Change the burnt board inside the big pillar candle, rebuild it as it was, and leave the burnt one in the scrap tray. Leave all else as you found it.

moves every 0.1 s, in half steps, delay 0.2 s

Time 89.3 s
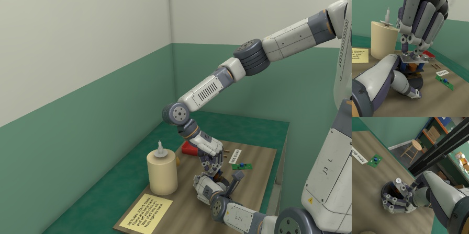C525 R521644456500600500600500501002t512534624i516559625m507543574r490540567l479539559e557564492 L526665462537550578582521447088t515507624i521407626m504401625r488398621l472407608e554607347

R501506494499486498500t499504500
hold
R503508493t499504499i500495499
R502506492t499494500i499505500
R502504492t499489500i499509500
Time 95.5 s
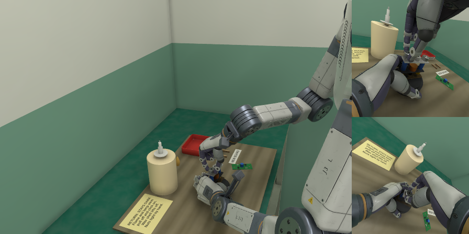C525 R521646456500600501407500537007t515531624i515561626m507544565r490540558l479540553e612605495 L527665462537550578583520448088t515508624i521407626m504401625r488398621l472407608e554607347

R500494500498466501500m500501499r500501499l500501499
hold
hold
Rr499502499
hold
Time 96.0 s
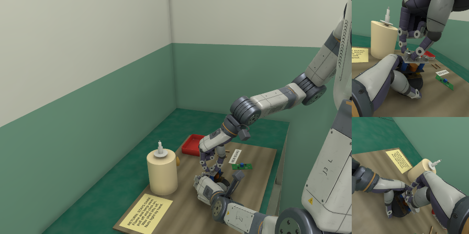C525 R522645455500600501400500503007t515531624i515561626m507545563r490541557l478542551e613599505 L527665462537550578583520448088t515508624i521407626m504401625r488398621l472407608e555607347

hold
R500482500
R503466505
R513458527
R526468557
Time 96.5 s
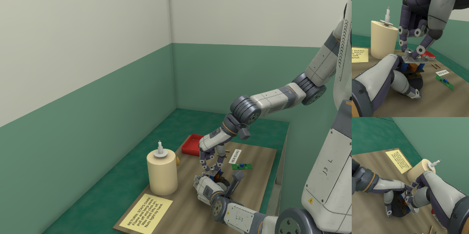C525 R522642456500600500400500504007t515531624i515561626m507545563r490543556l478542551e612599506 L527665462537550578583520448088t515508624i521407626m504401625r488398621l472407608e555607347

R535488580e548464562
R540512586e558460560
R538538580e561466549
R534560571
R526578557
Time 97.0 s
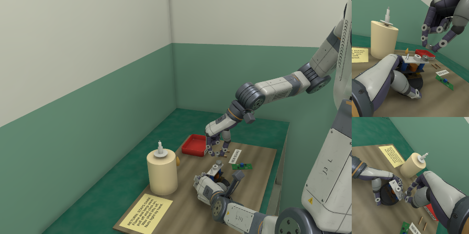C525 R530641473500600500400500504007t515531624i515561626m507545563r490543556l478542551e624591519 L527665462537550578583520448088t515508624i521407626m504401625r488398621l472407608e554607347

R519588543
R513590527
R507582514
R503562505
R501540502
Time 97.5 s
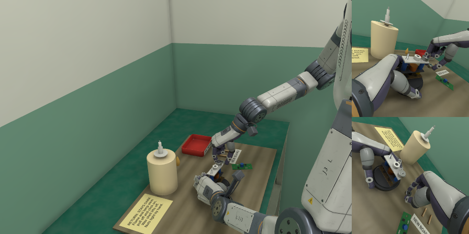C525 R534661483500600500400500504007t515531624i515561626m507545563r490543556l478542551e630591518 L527665462537550578583520448088t515508624i521407626m504401625r488398621l472407608e554607347

R500520500
hold
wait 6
R498500501
hold
hold
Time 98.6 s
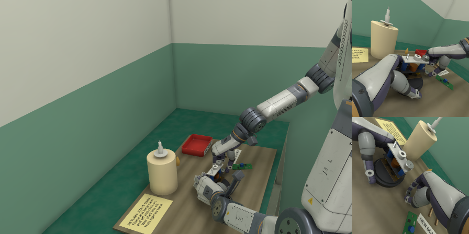C525 R534667483500600500400500504007t515531624i515561626m507545563r490543556l478542551e630593516 L527665462537550578583520448088t515508624i521407626m504401625r488398621l472407608e554607347

hold
R503506501498500501500
R506512501
R506514501498500501500
R500510500
R497506499
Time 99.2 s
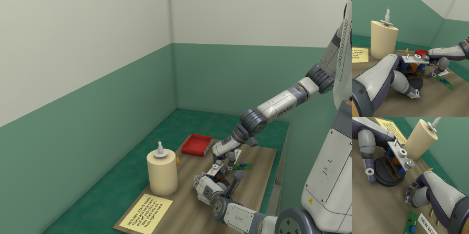C525 R535668483499600499400499504007t515531624i515561626m507545563r490543556l478542551e631593516 L527665462537550578583520448088t515508624i521407626m504401625r488398621l472407608e554607347

hold
hold
R500504500t502511497i502490497
R500506500t501504499i501497499
Rt500499500i500501500
Rt500497500i499503500
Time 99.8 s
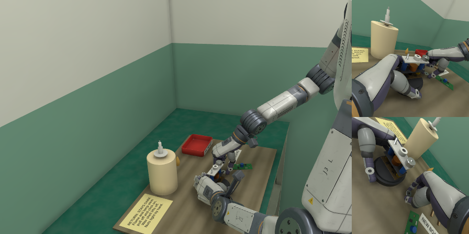C525 R535669483499600499400499504008t515530624i516561626m507545563r490543556l478542551e631594516 L527665462537550578583520448088t515508624i521407626m504401625r488398621l472407608e554607347

Rt500495500i499505500
Rt500490500i499511500m500498503r500500503l501498502
Rt501489500i500511500m500497505r500499504l501498505
Rt501489500i500511499m499499507r500498507l500499504
Rt501491500m499500506r500499504l500499503
